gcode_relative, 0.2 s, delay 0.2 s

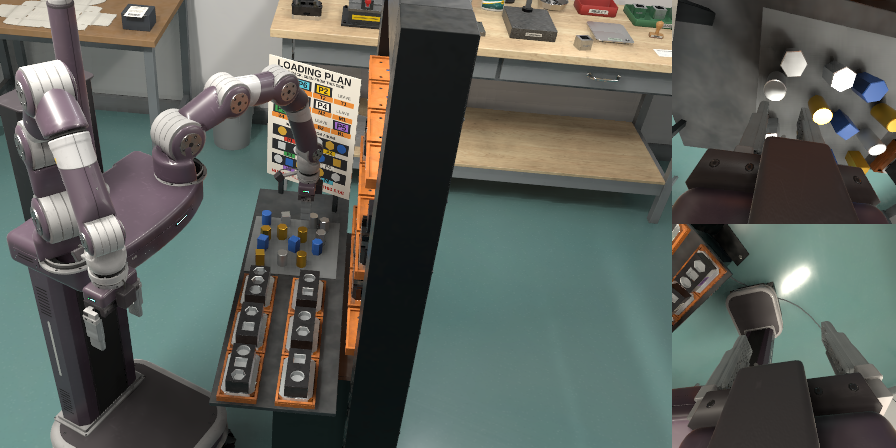R 274 -289 360, 0 1 -100, -1 -100 -1, 94. L 207 598 61, 0 0 -100, 42 -91 0, 40. Base. Camera 1048 -1012 1399, -33 72 -60, 88 46 7

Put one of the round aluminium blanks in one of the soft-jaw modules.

T2 G91 G1 X3.9 Y6.1 Z0.1
